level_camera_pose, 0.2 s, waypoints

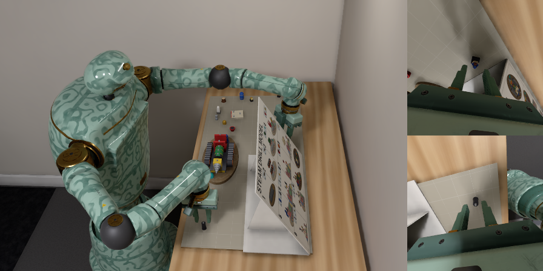R -110 1087 873, 0 100 -1, -99 0 13, 29. L 210 1083 1252, -16 98 -9, 49 0 -87, 37. Base. Camera 1152, -6 64 76, 100 10 0
R473772468500600499401500513029 L553771563484598491549500413037 B500500500

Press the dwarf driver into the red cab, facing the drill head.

R472772468499600499401499514030 L552781563484598491550501413038
